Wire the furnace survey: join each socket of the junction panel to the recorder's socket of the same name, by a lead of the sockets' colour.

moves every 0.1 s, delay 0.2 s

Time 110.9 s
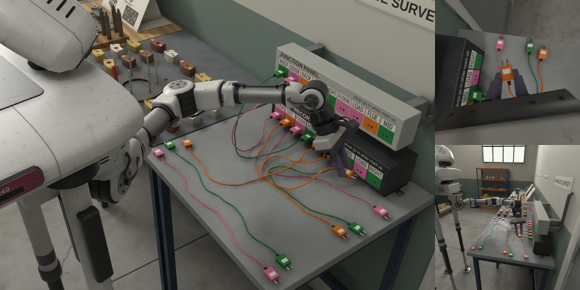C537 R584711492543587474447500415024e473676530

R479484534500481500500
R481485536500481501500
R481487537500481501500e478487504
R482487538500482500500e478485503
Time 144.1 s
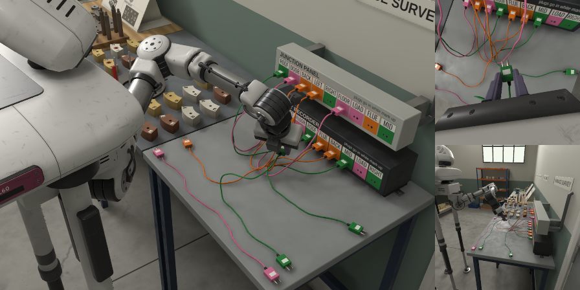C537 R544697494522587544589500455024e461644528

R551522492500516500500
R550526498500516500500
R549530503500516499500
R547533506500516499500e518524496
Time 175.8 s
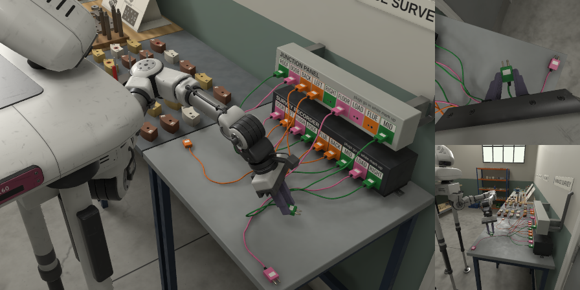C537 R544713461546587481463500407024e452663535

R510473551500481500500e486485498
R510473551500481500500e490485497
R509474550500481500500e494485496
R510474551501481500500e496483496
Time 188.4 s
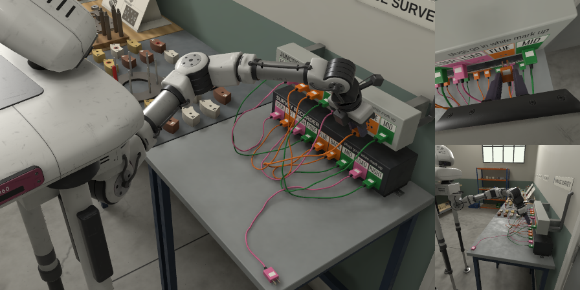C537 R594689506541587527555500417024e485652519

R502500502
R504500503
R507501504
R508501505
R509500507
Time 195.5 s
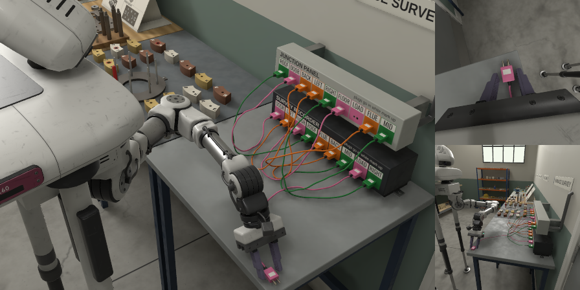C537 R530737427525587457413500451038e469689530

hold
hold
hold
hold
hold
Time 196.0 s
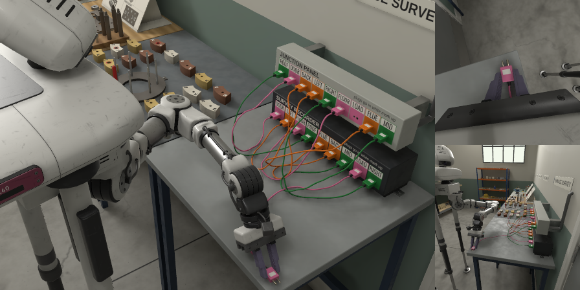C537 R530737427525587457413500451024e469689530

R500493500
R501485501500499500500
R505476509500494500500
R509470518500488500500
R514468526500484500500e488481506
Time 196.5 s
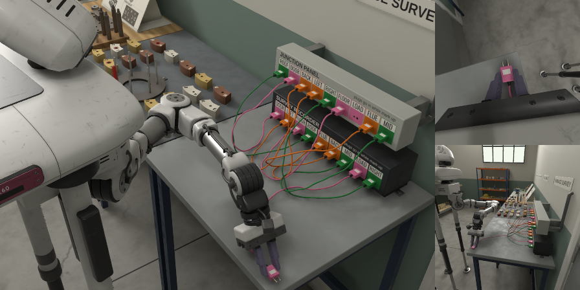C537 R530734427525587457413500450024e469688530

R516470531500482500500e485480507
R518473533500481500500e485482507
R518475535500481500500e488483504
R519474535500481500500e488484504
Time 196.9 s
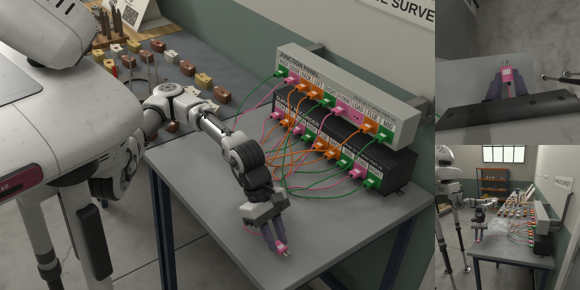C537 R536721437534587463426500433024e465680532

R519474536500481500500e491483502
R519476536500482500500e491482502
R519477536500482500500
R519477537500481500500
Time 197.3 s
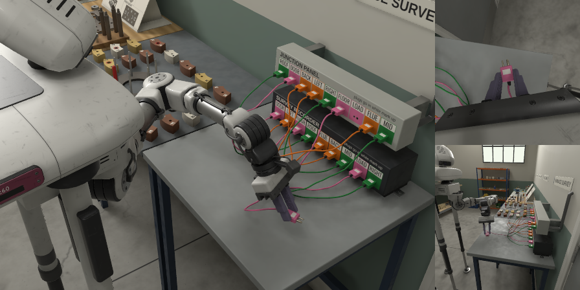C537 R544710452542587474447500415024e460673534

R519478537500481500500
R519478537500481500500
R519479537500481500500e500482498
R519480537501481500500e502480497
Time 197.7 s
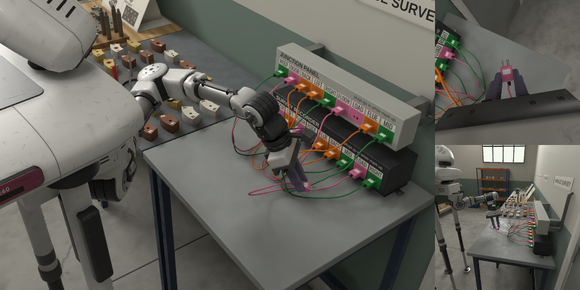C537 R552700467547587486472499404024e458667534

R520480538501481499500e504481496
R520482538500481499500e506484495
R521484539500481500500e508486495
R522488539500481500500e512488494
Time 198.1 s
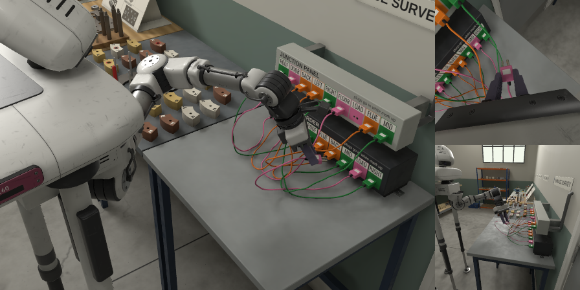C537 R561692483549587500500500400024e459659533

R524492538500481500500e515489493
R525498538501481500500e518492492
R527503537501482500500e520496492
R527507534500482500500e523499491
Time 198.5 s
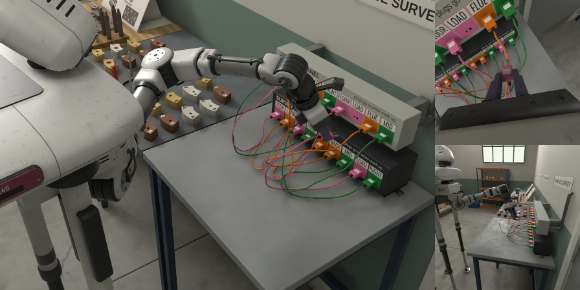C537 R571686499547587513528499404024e464654530

R526508529500484499500e522500491
R521506520501490499500
R515503513501496500500
R508501506
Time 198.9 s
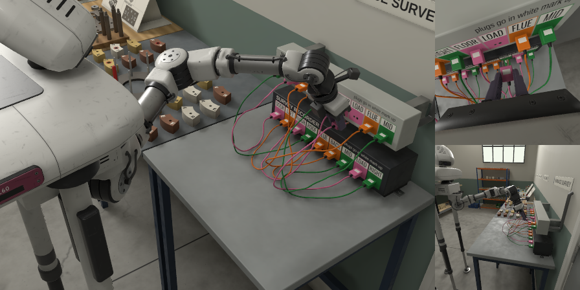C537 R583689513542587525552499414024e473653526

hold
hold
hold
hold
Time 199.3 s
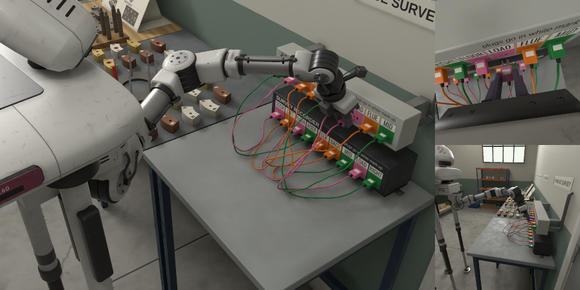C537 R587689517541587527555500416024e477653525

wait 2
R502500501500499500500
R504501503500498500500
R506501505
R507500506
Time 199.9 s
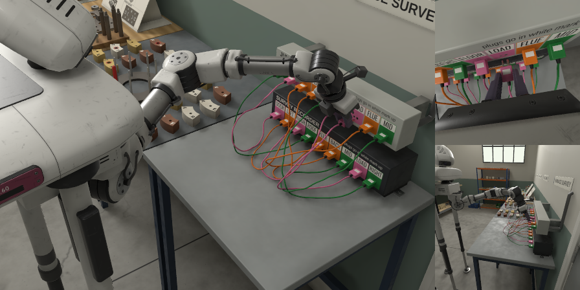C537 R587689517541587527556500417024e477653524

R509500506500500499500
R509501505
R509502506501500499500
R510502507
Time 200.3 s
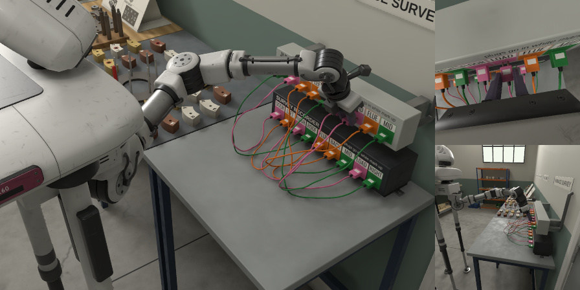C537 R590689519541587528556500417024e479654523

R510502507
R510503508501500497500
hold
R506503505
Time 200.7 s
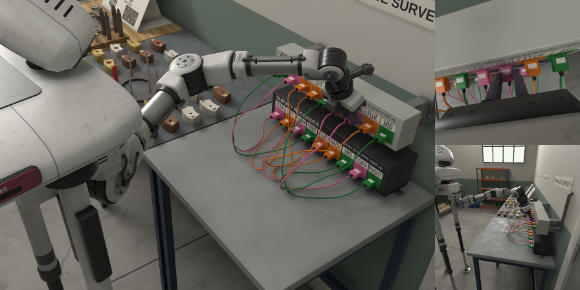C537 R592689520540587528556500417024e482655522

R503502502501500499500
R499501500500500500500
R498500499
Re498496500
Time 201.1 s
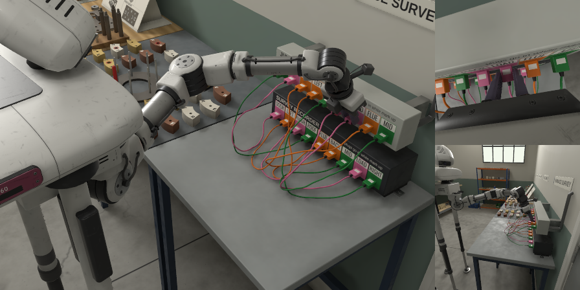C537 R592689520541587528556500417024e481655523

hold
hold
hold
R498500499500500501514
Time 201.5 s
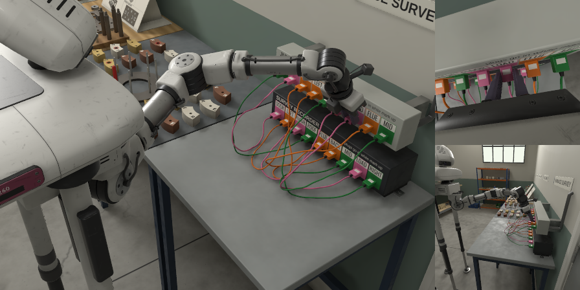C537 R592690520541587528556500417024e481654523

hold
hold
hold
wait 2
R499497499
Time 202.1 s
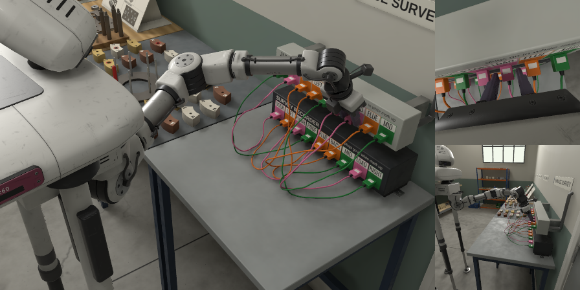C537 R592690520541587528556500417038e481654523

R496493497
R491484494
R486474490
R480468486
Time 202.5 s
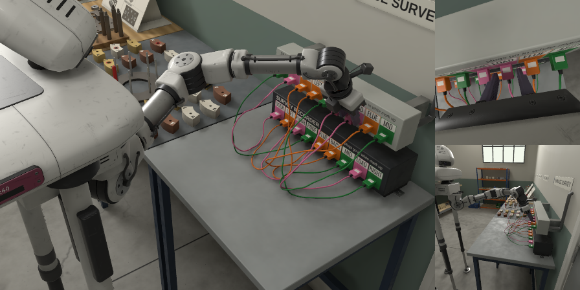C537 R591688519541587528556501417038e480653523

R473467481e481480502
R468470478e478480503
R465474476499500500500e477482503
R466478476e480492505
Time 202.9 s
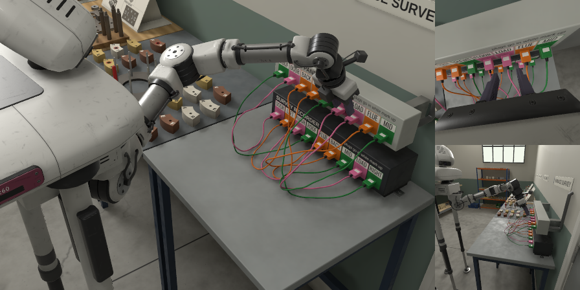C537 R583676514541587528556500417038e475647523

R467481477e487502506
R473486481e491503505
R481491488
R490495493
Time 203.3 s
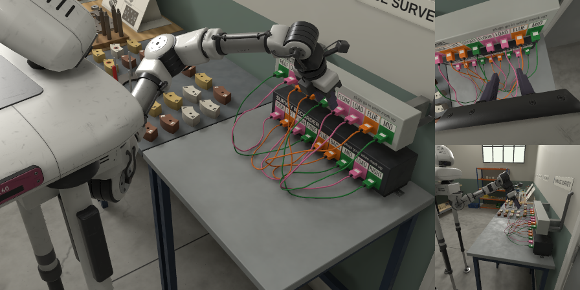C537 R568666504541587528556500417038e466643526

R496498497
hold
hold
hold
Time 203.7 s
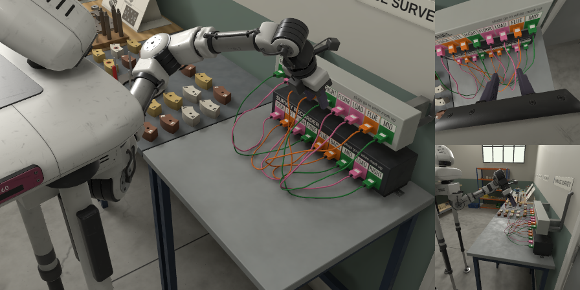C537 R562663501541587527556500417038e464642526

hold
hold
hold
hold
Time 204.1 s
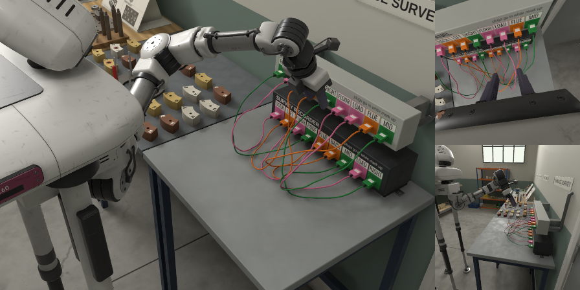C537 R562663501541587527556500417038e464642526

hold
hold
hold
hold
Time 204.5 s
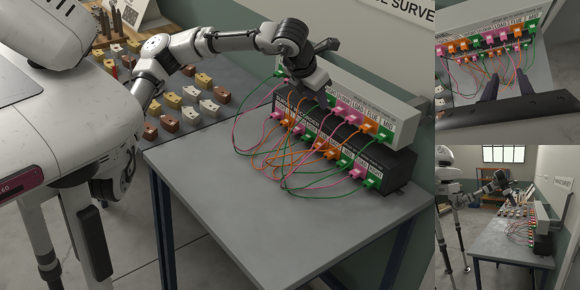C537 R562663501541587527556500417038e464643526

done
